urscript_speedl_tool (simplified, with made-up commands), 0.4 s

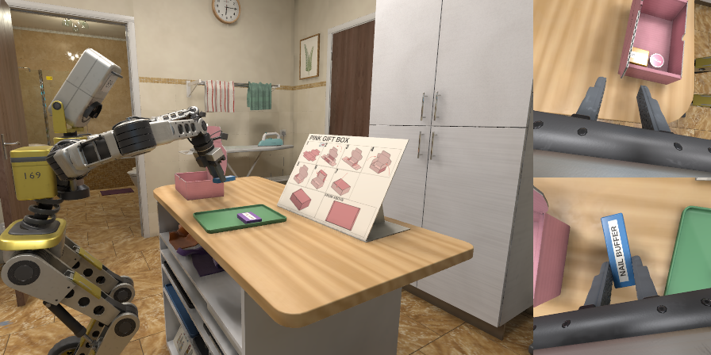R -175 212 1148, 31 89 34, 75 -1 -66, 27. L -326 126 1587, 29 76 -58, -89 0 -45, 43. Base. Camera 319, 0 18 98, 100 0 0

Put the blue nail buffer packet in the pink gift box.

right: speedl(in_tool([0.011, -0.264, -0.007, -0.36, 0.01, 0.70]), a=5)
right: rq_move(200)
left: speedl(in_tool([0.000, 0.000, 0.000, 0.00, 0.00, 0.00]), a=5)
left: rq_move(155)
set_base([0.000, 0.000, 0.000])
